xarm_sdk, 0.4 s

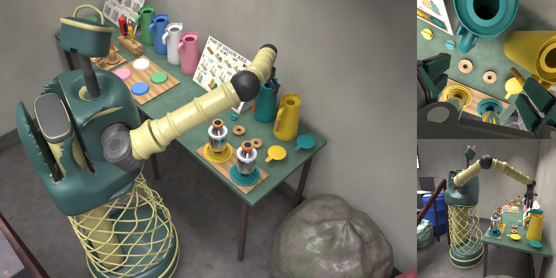R 867 0 289, 0 0 -100, 42 -91 0, 112. Base. Camera -87 -1253 1665, 30 59 -75, 89 -46 -1
arm.set_servo_cartesian([866.9, -0.4, 289.4, -180.0, -0.1, 24.9])
arm.set_gripper_position(849)
base.move(0.0, 0.0, 0.0)

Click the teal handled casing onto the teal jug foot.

arm.set_servo_cartesian([932.4, 63.6, 288.9, -179.8, -0.8, 11.4])
arm.set_gripper_position(850)
